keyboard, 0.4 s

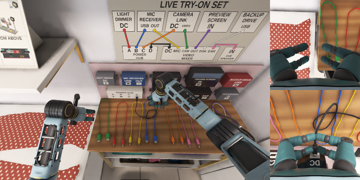R 137 602 408, -1 100 7, -100 0 -1, 0, tips 19 -5 108, 19 7 109, -19 11 108, -19 -11 108. L -270 564 305, 0 93 37, 100 0 0, 28, tips 19 22 109, 19 -22 109, -19 -22 109, -19 22 109. Base. Head 0 49. Camera 671, 0 75 66, 100 0 0

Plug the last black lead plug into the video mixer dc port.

R> w7 L> x1
